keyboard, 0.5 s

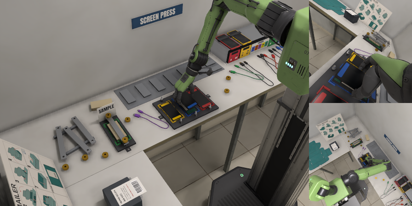R 148 1067 1120, 12 99 5, -84 13 -53, 61, tips 15 8 125, 24 84 126, 6 83 125, -10 40 63. Base. Camera 1128, 0 70 71, 100 1 0

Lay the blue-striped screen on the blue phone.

> d2 f14 s1 k2 j4 x3
